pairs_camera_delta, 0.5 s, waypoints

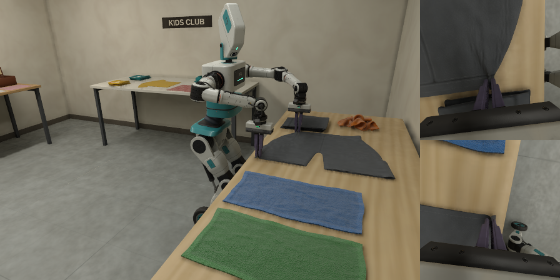R 247 69 1499, 2 93 36, -91 -14 40, 6. L 542 -64 1818, 2 93 36, -91 -13 40, 8. Base. Camera 1436, -3 -93 -36

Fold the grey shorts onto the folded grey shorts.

R: position x=-14 y=-7 z=+4 rotation rx=+0.3 ry=+0.6 rz=-0.7 grip=-6 | L: position x=-14 y=-7 z=+5 rotation rx=+0.2 ry=+0.3 rz=-0.3 grip=-3 | base forward=+0 left=+0 turn_left=+0.0
